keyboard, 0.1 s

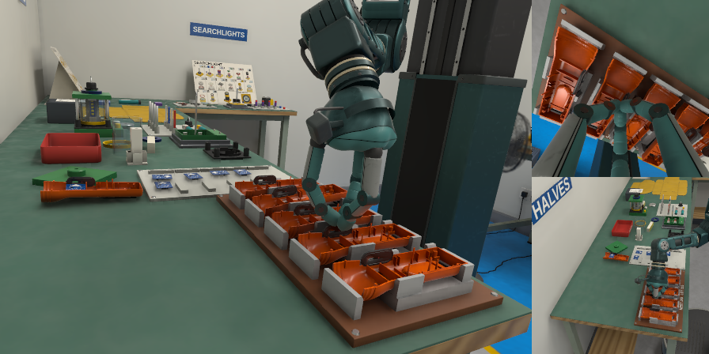R 108 170 444, 0 100 -1, -42 1 91, 0, tips 0 -7 151, 7 4 149, -7 4 149. Base. Camera 225, 2 27 96, 100 -8 0

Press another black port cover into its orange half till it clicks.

> f2 s1
